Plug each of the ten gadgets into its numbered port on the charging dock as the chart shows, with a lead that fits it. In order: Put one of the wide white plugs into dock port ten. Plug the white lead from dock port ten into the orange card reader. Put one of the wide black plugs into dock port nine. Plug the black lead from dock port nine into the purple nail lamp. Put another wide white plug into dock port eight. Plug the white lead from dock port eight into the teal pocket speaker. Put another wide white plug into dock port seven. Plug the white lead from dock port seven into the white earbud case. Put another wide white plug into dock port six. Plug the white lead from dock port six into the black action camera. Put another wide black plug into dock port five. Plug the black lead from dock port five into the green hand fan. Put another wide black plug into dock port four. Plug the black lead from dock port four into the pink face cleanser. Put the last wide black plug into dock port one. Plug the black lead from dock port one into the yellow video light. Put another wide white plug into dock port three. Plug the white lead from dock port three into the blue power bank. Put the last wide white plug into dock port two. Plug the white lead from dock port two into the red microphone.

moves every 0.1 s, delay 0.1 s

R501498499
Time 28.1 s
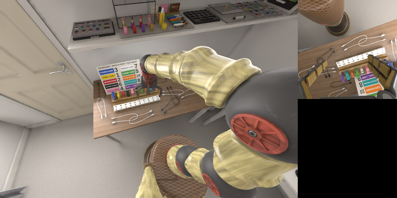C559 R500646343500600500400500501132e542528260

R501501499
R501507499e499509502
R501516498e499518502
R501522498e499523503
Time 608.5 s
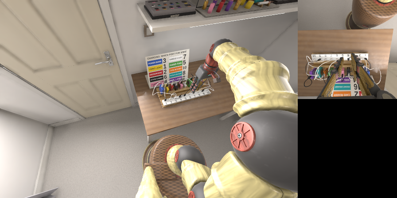C559 R579633350500600500405500470026e550541253

R500498499501500500540
R500498498500500500540
R500499499500500500540
R501499499500500500540
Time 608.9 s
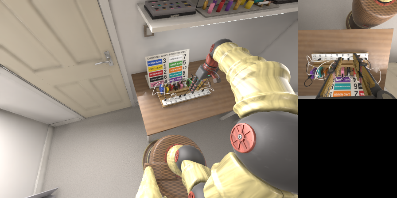C559 R579632350500600500405500470043e550541252

R501499499500500500540
R500499499500500500540
R500499499500500500540
R500498499500500500540
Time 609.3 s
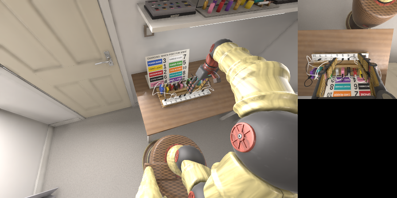C559 R579633350500600500405500470079e550541252

R501498499500500500540
R501498499500500500535
hold
R500499499
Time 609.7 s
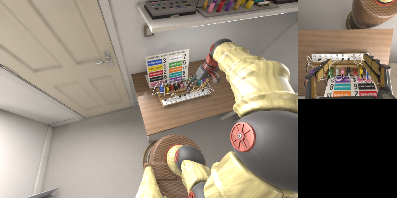C559 R579632350500600500405500470114e550541252

hold
hold
hold
hold
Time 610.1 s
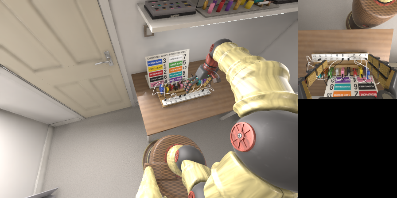C559 R579633350500600500405500470131e550541252

hold
hold
hold
hold
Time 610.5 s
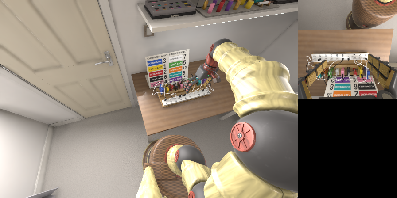C559 R579633350500600500405500470131e550541252

hold
hold
hold
hold
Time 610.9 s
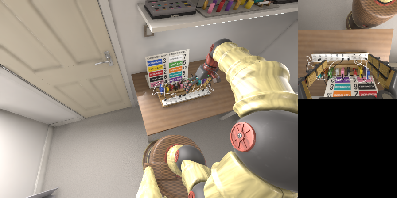C559 R579633350500600500405500470131e550541252

done
